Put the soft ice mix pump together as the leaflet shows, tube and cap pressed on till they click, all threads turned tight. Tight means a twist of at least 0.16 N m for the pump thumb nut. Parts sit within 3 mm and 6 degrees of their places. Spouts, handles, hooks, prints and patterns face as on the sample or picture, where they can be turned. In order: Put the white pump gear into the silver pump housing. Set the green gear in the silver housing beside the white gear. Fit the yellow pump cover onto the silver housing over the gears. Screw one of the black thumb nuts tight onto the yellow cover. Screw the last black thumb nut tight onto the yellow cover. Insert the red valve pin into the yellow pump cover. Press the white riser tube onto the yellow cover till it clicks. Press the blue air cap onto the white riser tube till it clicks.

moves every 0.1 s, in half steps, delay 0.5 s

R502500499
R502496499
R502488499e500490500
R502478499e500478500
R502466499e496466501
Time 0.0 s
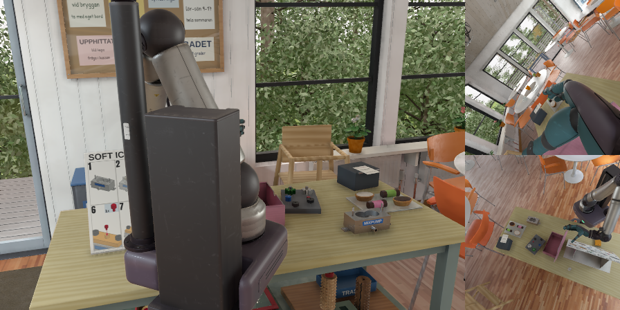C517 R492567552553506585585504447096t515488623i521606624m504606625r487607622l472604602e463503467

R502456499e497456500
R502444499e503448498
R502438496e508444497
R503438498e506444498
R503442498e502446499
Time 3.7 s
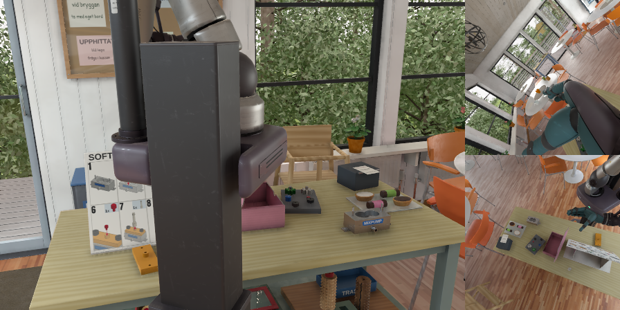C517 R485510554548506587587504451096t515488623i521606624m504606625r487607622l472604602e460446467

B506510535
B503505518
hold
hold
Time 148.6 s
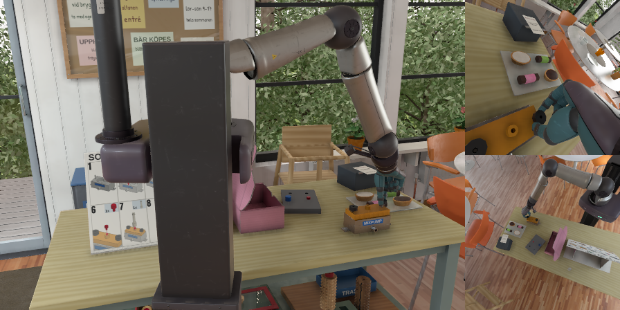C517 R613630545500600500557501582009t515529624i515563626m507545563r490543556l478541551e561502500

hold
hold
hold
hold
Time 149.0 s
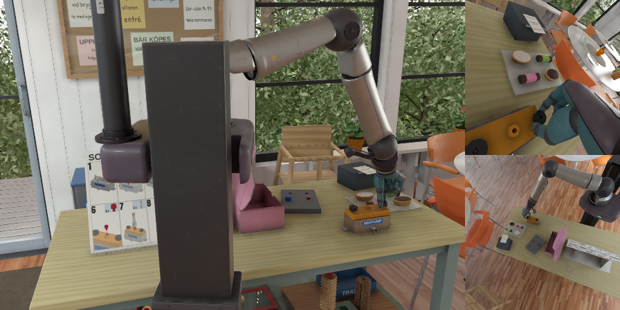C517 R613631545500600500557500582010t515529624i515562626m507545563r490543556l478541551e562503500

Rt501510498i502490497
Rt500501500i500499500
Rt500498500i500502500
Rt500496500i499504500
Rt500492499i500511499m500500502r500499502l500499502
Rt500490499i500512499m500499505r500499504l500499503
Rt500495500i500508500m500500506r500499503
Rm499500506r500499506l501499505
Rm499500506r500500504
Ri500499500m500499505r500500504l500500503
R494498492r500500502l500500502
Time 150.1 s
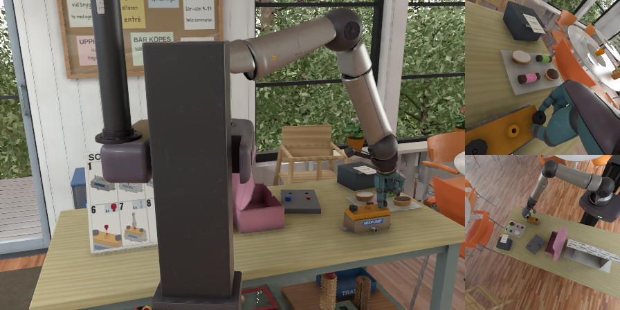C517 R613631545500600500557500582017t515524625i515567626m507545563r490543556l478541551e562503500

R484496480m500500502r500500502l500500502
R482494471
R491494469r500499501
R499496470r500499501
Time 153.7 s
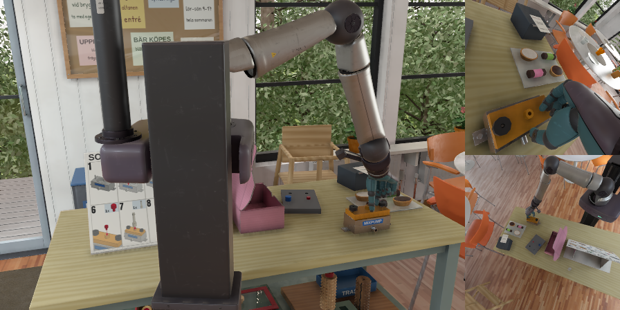C517 R605631540500600500557500582021t515519625i516566624m506544574r490540566l479540559e561499497

Ri498500500
Ri499498499
Ri499496499
Ri500495499
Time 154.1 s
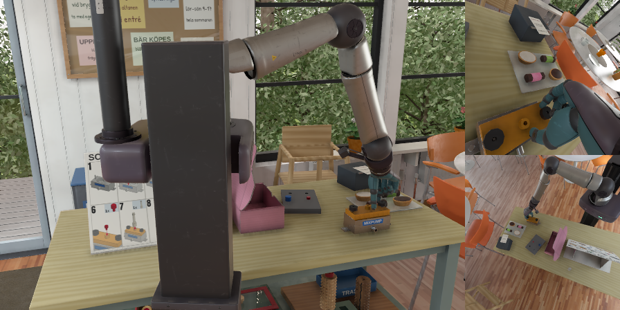C517 R609631543500600500556500583026t515519625i516576626m506544574r490540566l479540559e563501495

R502498493i500494500
R506498485i500493500
R507498477
R501500469i501492499
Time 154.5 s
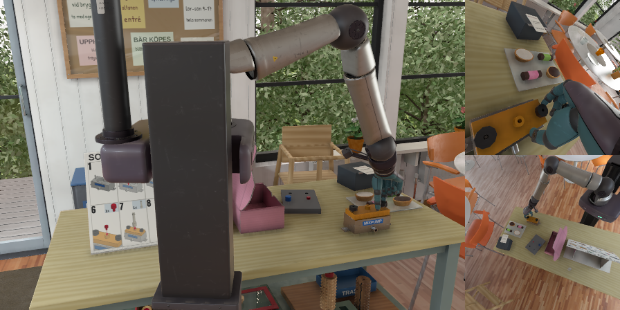C517 R610631542500600500556500583028t515519624i514580626m506544574r490540566l479540559e563501494

R491500469i502490499
R479500473i502489499
R471500482i502488499
R466498496i502491499
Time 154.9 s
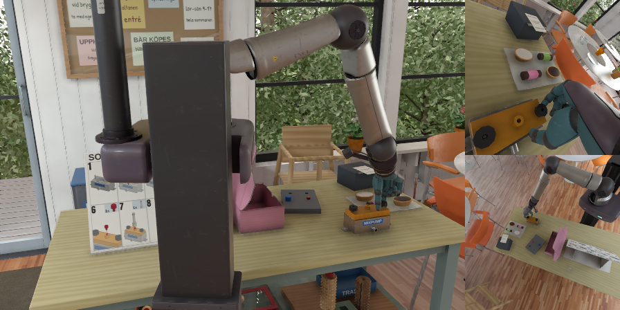C517 R611631541500600500557500582028t515519624i514579626m506544574r490540566l479540559e563501494

R467500506
R472500517i501500500e496496511
R482500522i501502501
R493498526i500504501
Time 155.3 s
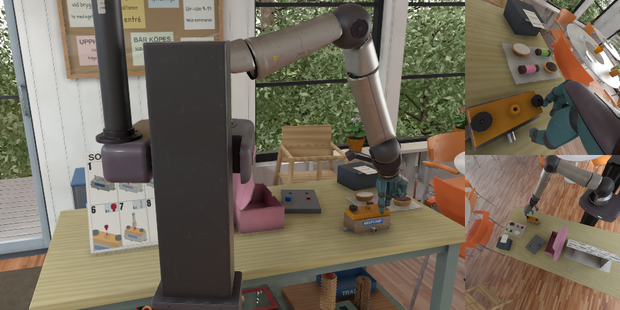C517 R611631536500600500557500582026t515519624i514576625m506544574r490540566l479540559e564501491

R500498523i500505501
Ri499507501
Ri499508501
Ri498509501
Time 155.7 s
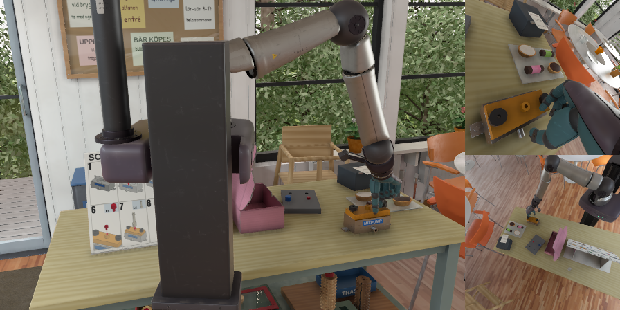C517 R606631536500600500557500582021t515519625i516567624m506544574r490540566l479540559e563499493

R502498499i498509501
hold
Ri498508500
Ri498507500
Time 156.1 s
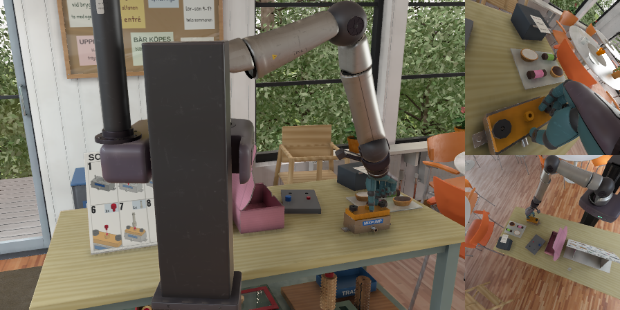C517 R605631540500600500556500583021t515519625i517567625m506544574r490540566l479540559e563499494

hold
Ri498506500
hold
Ri498504500
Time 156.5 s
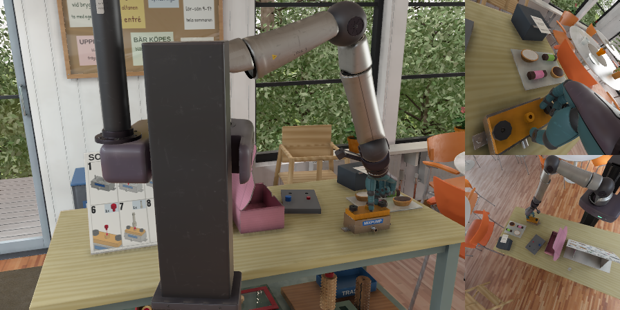C517 R605631541500600500556500583024t515519625i516572625m506544574r490540566l479540559e563500494

Ri498502500
Ri498500500
Ri498498500
Ri498497500
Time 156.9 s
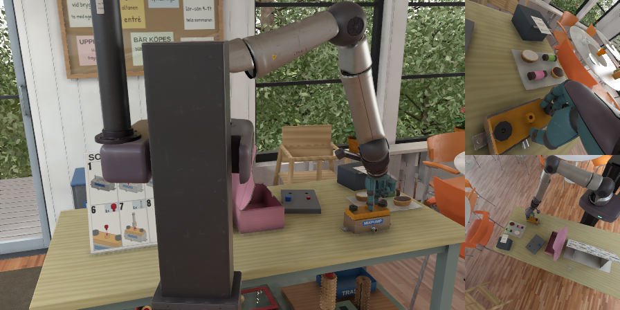C517 R605631541500600500556500583025t515519624i516575625m506544574r490540566l479540559e563500494

R503498495i499496500
R506500495i499495499
R510500497i499495499
R513500497i499495499
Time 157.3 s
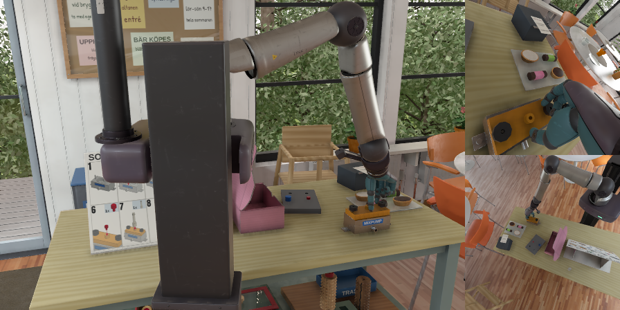C517 R605631541500600500556500583028t515519624i515580626m506544574r490540566l479540559e563500494

R515498496
R516498495i499497500
R518498493
R517498492
R514498489
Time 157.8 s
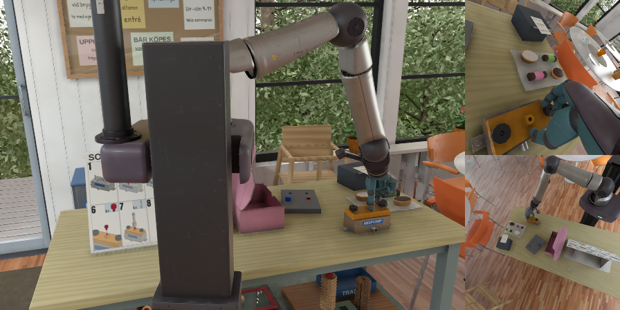C517 R606631542500600500556500583026t515519624i515576625m506544574r490540566l479540559e563500494

R513500487i500495499
R512500486i500494499
R510500484i500492499
R508498484
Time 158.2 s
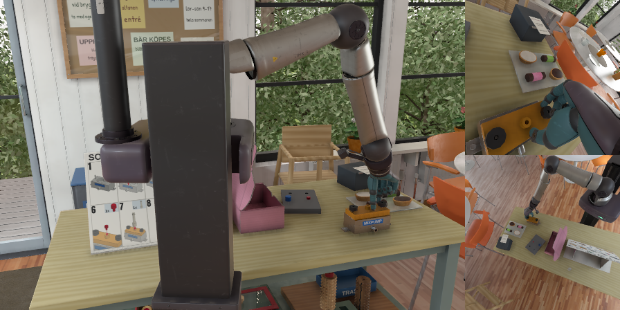C517 R608631543500600500556500583026t515519625i515576626m506544574r490540566l479540559e564501493

R506500482i501491499
R503500482i501490499
R501500482i501489499
R498500481
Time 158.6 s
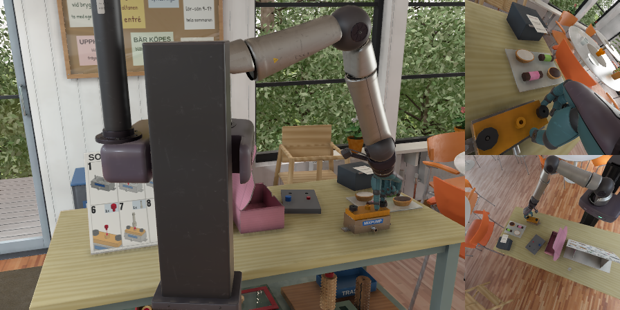C517 R610631542500600500556500583027t515519625i514578625m506544574r490540566l479540559e564502491

R493500482i502488499
R491500482
R489498486i502490499
R487498487
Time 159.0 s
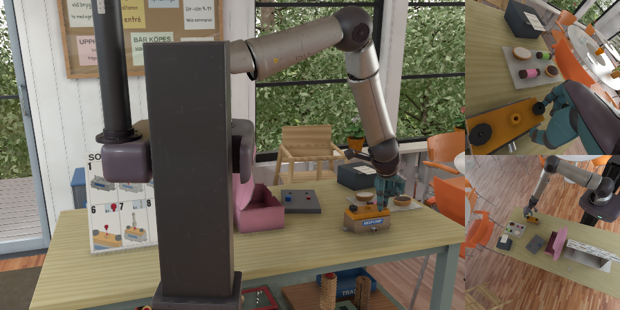C517 R612631540500600500557500582027t515519624i514578625m506544574r490540566l479540559e565502490

R487498490i502496499
R487500490i501499500
R487500493i501502500
R485500494i500504500
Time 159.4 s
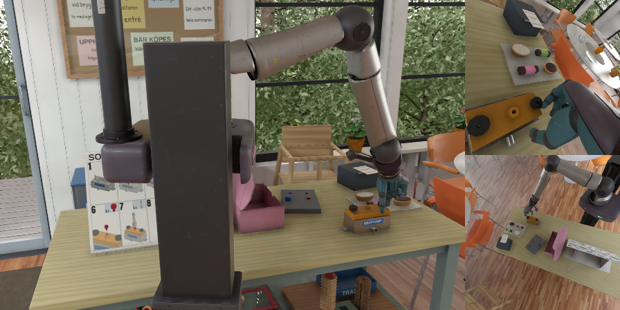C517 R613631538500600500557500582024t515519624i514573625m506544574r490540566l479540559e565502489

R485500497i500505500
R486498498i500505501
R484498500i500505501
R484498502i500506501
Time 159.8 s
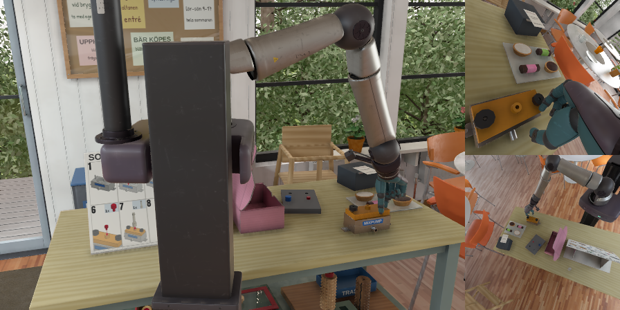C517 R611631536500600500557500582021t515519625i516566624m506544574r490540566l479540559e565501488

R485500507
R488500507i499506501
R489500509
R490500510i499507501
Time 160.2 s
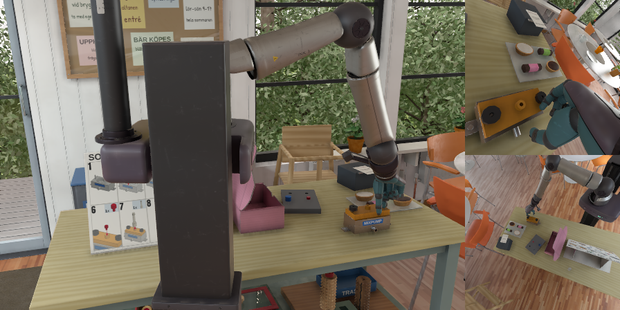C517 R609631535500600500557500582022t515519625i516569624m506544574r490540566l479540559e564500488

R493500513
R494500515i500508501
R498500514
R501500514i499510501
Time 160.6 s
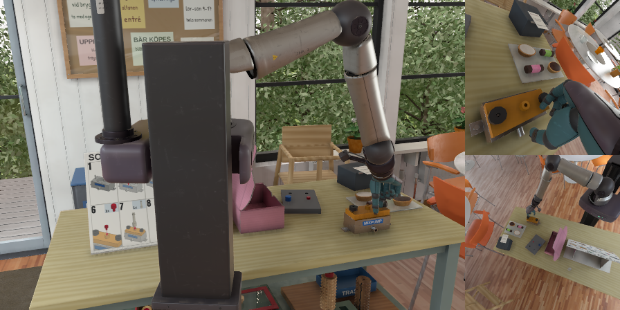C517 R607631536500600500557500582023t515519624i516571625m506544574r490540566l479540559e564499490

R503500513i499511500
R506500513i498512500
R499500496i498513500
Ri497511500
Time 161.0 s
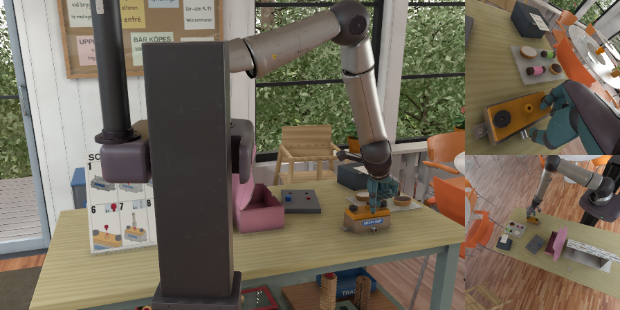C517 R605631537500600500557500582023t515519624i515571625m506544574r490540566l479540559e563499492

hold
Ri497506500
Ri497504500
Ri497503500
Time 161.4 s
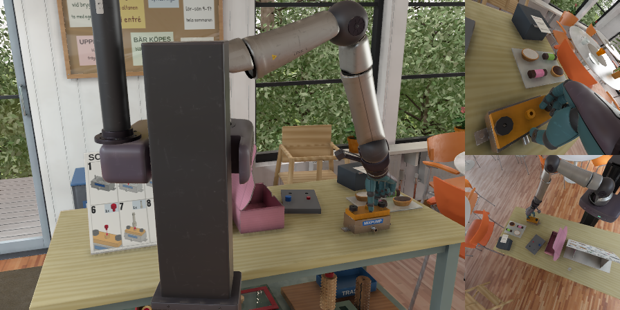C517 R604631539500600500556500583023t515519624i516571625m506544574r490540566l479540559e563500493

R502498499t500502500i499498500
R492498503i500496500
R490498510i500495500
R499498524t500502500i500498500
R514498530t500507499i500494499m500500499r500500499l500500499
R528500529t500502500i500498500m500499500r499500500l500499500
